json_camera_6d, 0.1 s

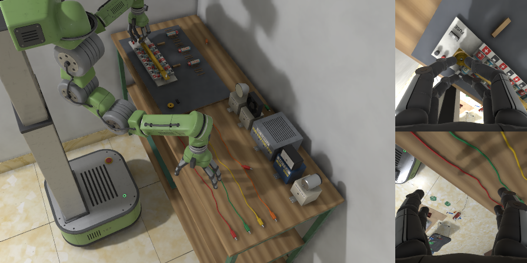R 1 156 1298, 0 69 72, 92 28 -26, 126, tips 18 -74 147, 18 74 147, -18 74 147, -18 -74 147. L -283 -455 1779, -7 61 79, 92 34 -19, 12, tips 19 13 147, 18 -16 148, -18 -11 147, -18 11 146. Base. Camera 1206, 6 -62 -78
{"right": {"position": [0.001, 0.156, 1.298], "rotation": [0.385, -0.664, 0.641, 0.923, 0.280, -0.264], "gripper": 0.126, "thumb": [0.018, -0.074, 0.147], "index": [0.018, 0.074, 0.147], "middle": [-0.018, 0.074, 0.147], "ring": [-0.018, -0.074, 0.147]}, "left": {"position": [-0.283, -0.455, 1.779], "rotation": [0.388, -0.709, 0.589, 0.919, 0.344, -0.191], "gripper": 0.012, "thumb": [0.019, 0.013, 0.147], "index": [0.018, -0.016, 0.148], "middle": [-0.018, -0.011, 0.147], "ring": [-0.018, 0.011, 0.146]}, "base": [0.000, 0.000, 0.000]}

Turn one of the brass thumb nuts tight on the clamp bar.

{"right": {"position": [0.001, 0.156, 1.298], "rotation": [0.385, -0.664, 0.641, 0.923, 0.281, -0.263], "gripper": 0.126, "thumb": [0.018, -0.074, 0.147], "index": [0.018, 0.074, 0.147], "middle": [-0.018, 0.074, 0.147], "ring": [-0.018, -0.074, 0.147]}, "left": {"position": [-0.272, -0.454, 1.778], "rotation": [-0.154, -0.781, 0.605, 0.986, -0.079, 0.148], "gripper": 0.008, "thumb": [0.019, 0.012, 0.147], "index": [0.018, -0.012, 0.147], "middle": [-0.018, -0.011, 0.147], "ring": [-0.018, 0.012, 0.147]}, "base": [0.000, 0.000, 0.000]}
